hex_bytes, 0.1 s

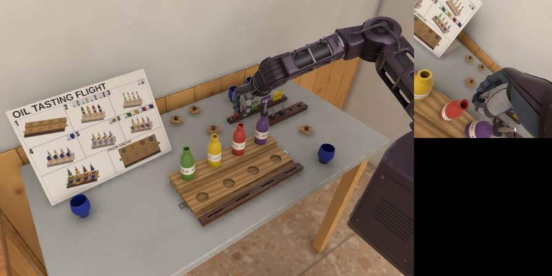R 110 569 770, 0 100 0, -55 0 83, 16, tips 12 26 104, 20 55 105, 5 55 105, -9 36 47, -18 35 43. Base. Camera 766, 0 66 75, 100 0 0

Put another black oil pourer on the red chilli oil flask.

81C7E2831800800800FB9800800800800800800800800800800800800800800800800800800
